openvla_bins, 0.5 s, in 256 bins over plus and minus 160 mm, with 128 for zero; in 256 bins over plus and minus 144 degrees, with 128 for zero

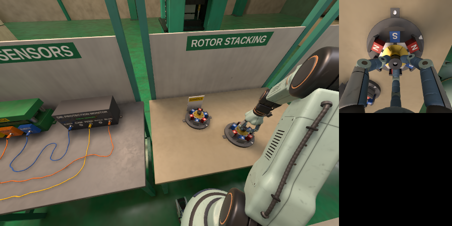R 482 96 724, 0 65 76, -36 71 -61, 25, tips 0 -21 146, 18 10 146, -16 11 146. Base. Camera 700, 0 -65 -76

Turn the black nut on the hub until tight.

129 128 129 128 130 130 19 128 128 128 128 128 128 128 128 128 128 128 128
